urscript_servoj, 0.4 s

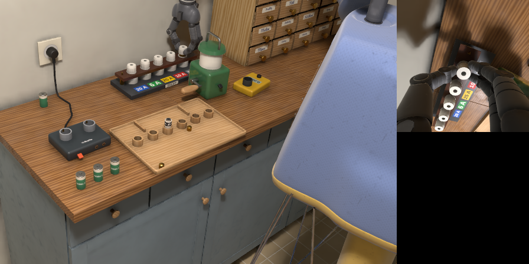R joints 116 42 -119 104 -75 16 -34, 770 -285 955, 0 0 -100, -100 -5 0, 22, tips 0 -23 177, 15 20 177, -15 22 178. Torso joints 629. Camera -201 1221 1817, 41 -71 -57, -83 -55 9
servoj([2.0216, 0.7330, -2.0703, 1.8081, -1.3099, 0.2733, -0.5898])
rq_move(218)
set_thumb([0.000, -0.023, 0.177])
set_index([0.015, 0.020, 0.177])
set_middle([-0.015, 0.022, 0.178])
set_torso([0.629])

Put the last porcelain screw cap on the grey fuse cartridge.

servoj([1.9785, 0.7496, -2.0023, 1.8066, -1.3587, 0.2469, 0.2014])
rq_move(243)
set_thumb([0.000, -0.005, 0.169])
set_index([0.015, 0.009, 0.174])
set_middle([-0.015, 0.009, 0.174])
